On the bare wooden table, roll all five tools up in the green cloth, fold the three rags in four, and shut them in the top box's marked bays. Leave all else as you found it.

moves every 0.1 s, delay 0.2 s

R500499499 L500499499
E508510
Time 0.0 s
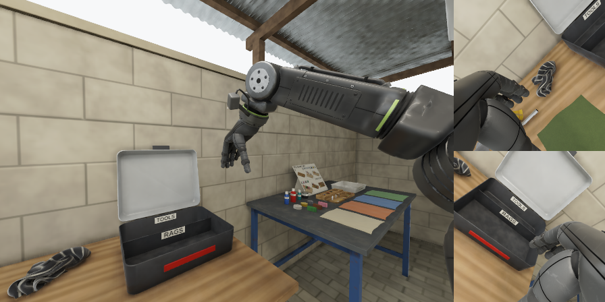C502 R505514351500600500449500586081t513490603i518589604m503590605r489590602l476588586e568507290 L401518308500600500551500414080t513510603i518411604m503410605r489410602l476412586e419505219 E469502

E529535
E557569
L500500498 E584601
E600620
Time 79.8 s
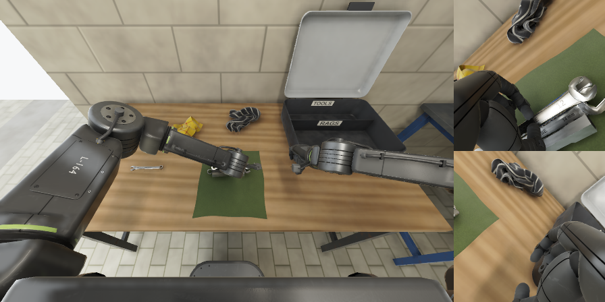C552 R557622328500600500492500600018t514518590i514560591m505537562r491533556l482532550e622555267 L505644339500600500516500401001t515472591i516454592m505462553r492464547l482465543e442562309 E500552

L499507499
L499507499
L499507499
L499507499
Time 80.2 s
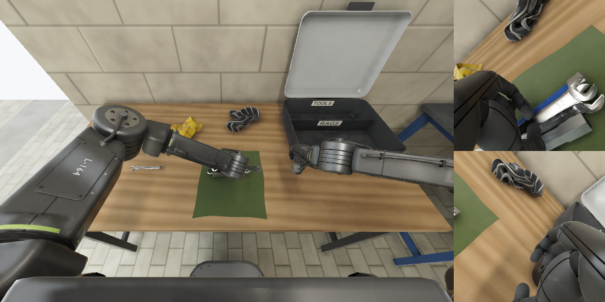C552 R557622328500600500492500600018t514518590i514560591m505537562r491533556l482532550e622555267 L505646339500600501517501401001t515472591i516454592m505462553r492464547l482465543e443564309 E500552

L499506499
L499504499
L499499499
L499498499
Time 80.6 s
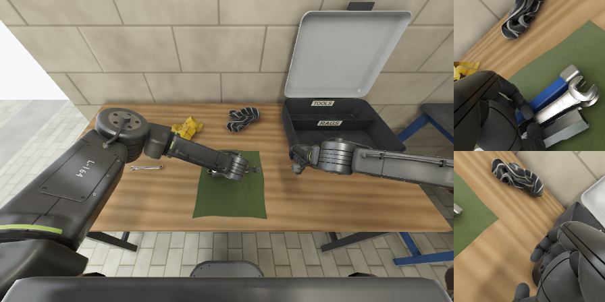C552 R557622328500600500492500600018t514518590i514560591m505537562r491533556l482532550e622555267 L505648339500600501517501401001t515472590i516453592m505462553r492464547l482465543e443566309 E500552

Lt501496498i500505497
Lt501496499m500500501r500500502l501500501
Lm500500502r500501502l501501502
hold
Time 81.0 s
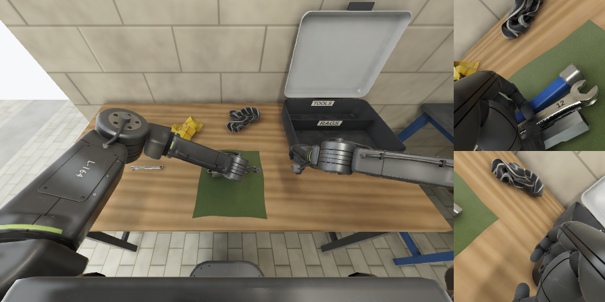C552 R557622328500600500492500600018t514518590i514560591m505537562r491533556l482532550e622555267 L505648339500600500517501401001t515471589i516452593m505462553r492464547l482465543e443566309 E500552

Lt501497498i501503498l500500501
Lt500499500i500501500m500500499r500499499l500499499
L499498499t500501500i500499500
Lt500502500i500498500
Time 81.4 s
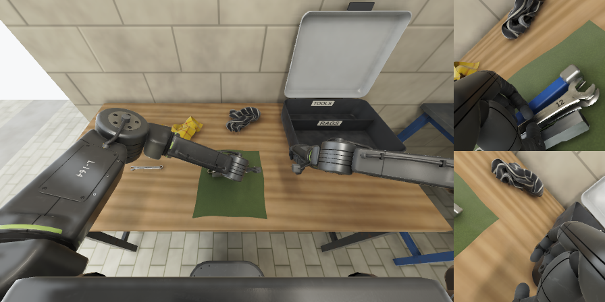C552 R557622328500600500492500600018t514518590i514560591m505537562r491533556l482532550e622555267 L505648339500600501517501401002t515472590i515452593m505463555r492465549l482466544e443566309 E500552

Lt500503500i500497500
L499498499t499505500i499493499m500501502r500500501l500501501
Lt499506501i499493499m500500505r500500503
Lt499503500m500500505r500502505l500502505
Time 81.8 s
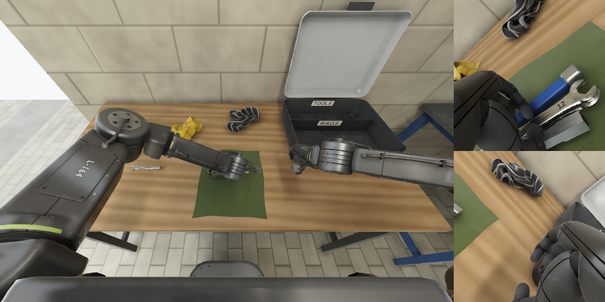C552 R557622328500600500492500600018t514518590i514560591m505537562r491533556l482532550e622555267 L505648339500600501517501401004t515473590i515450593m505463554r492464548l482465543e443566309 E500552

Lt500501500m500500505r500501503
Lm500500504l500500502
Lr500500502l501500501
Lm500500502l501500501
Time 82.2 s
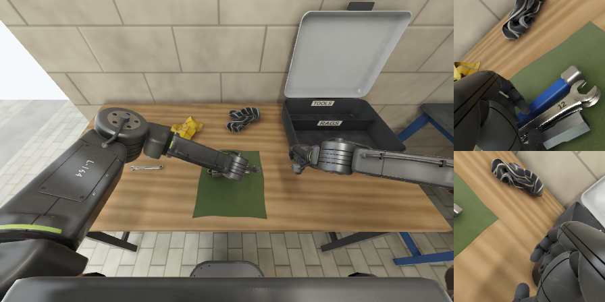C552 R557622328500600500492500600018t514518590i514560591m505537562r491533556l482532550e622555267 L505648339500600501517501401012t514478590i514443592m506463559r492465552l482467547e443566309 E500552

hold
Lr500500501l500500502
hold
Lr500501501
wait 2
L497489499
L494479499
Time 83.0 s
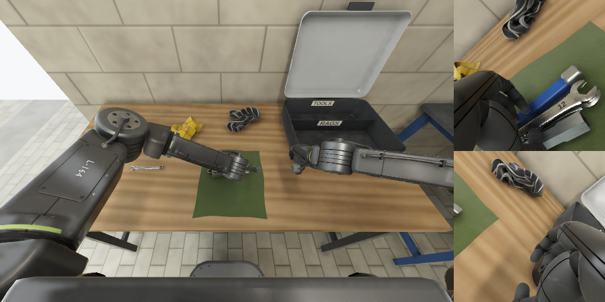C552 R557622328500600500492500600018t514518590i514560591m505537562r491533556l482532550e622555267 L505647339500600501517501401012t514478590i514443592m505463562r492466555l482467550e443566309 E500552

L487472500
L479472500e479476501
L469477500e471474499
L460483500499501500500e464476496
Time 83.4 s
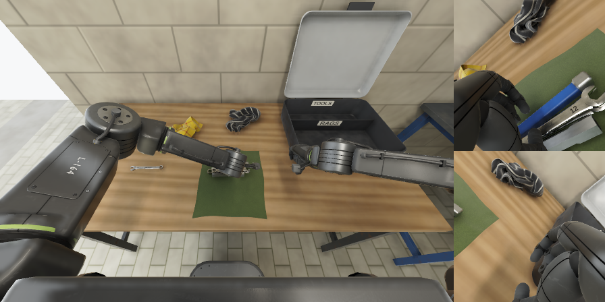C552 R557622328500600500492500600018t514518590i514560591m505537562r491533556l482532550e622555267 L503642339500600501516501401012t514478590i514443592m505463562r492466555l482467550e440563309 E500552

L451488500499502500500e456478492
L444491500499503500500e449483487
L438493500500503500500e445484483
L434495500500504500500e443485477
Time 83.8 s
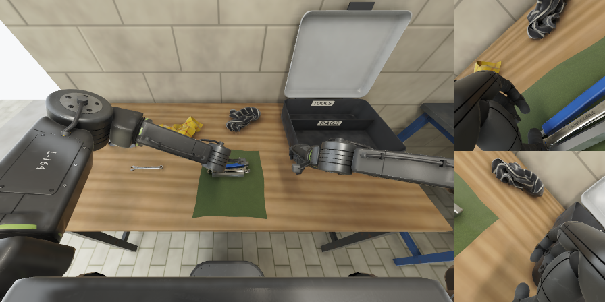C552 R557621328500600500492500600018t514518590i514560591m505537562r491533556l482532550e622555267 L490636339500600500515500401012t514478590i514443592m505463562r492466555l482467550e430555308 E500552

L434496500e441495472
L435498501499503500500e439506464
L436500500499503500500e444507462
L438501500e448508459
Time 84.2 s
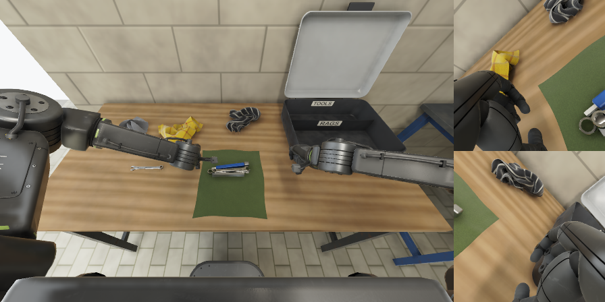C552 R557622328500600500492500600018t514518590i514560591m505537562r491533556l482532550e622555267 L470634339500600500511500401012t514478590i514443592m505463562r492466555l482467550e412550301 E500552

L438501500500502500500e453508457
L437503500500502500500e458504457
L437505500e463507456
L437506500500502500500e468507457
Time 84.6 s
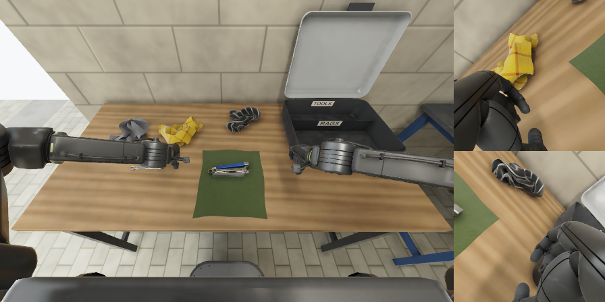C552 R557622328500600500492500600018t514518590i514560591m505537562r491533556l482532550e622555267 L450635340501600499508499400012t514478590i514443592m505463562r492466555l482467550e394553288 E500552

L440509500e474505462
L443511500501502501500e481504469
L449513501e487503477
L456515501e491504483
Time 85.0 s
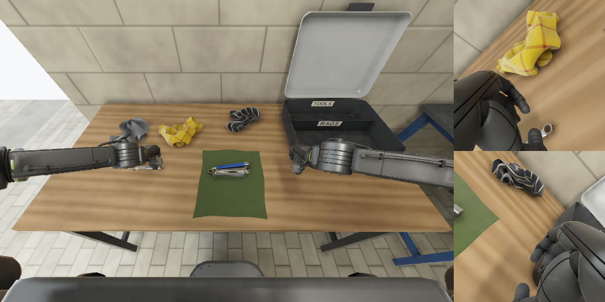C552 R557622328500600500492500600018t514518590i514560591m505537562r491533556l482532550e622555268 L430637340501600499506499400012t514478590i514443592m505463562r492466555l482467550e383555274 E500552

L467519502500500500500e496508491
L478521502e500508499
L488516501e502506503
Le502504503
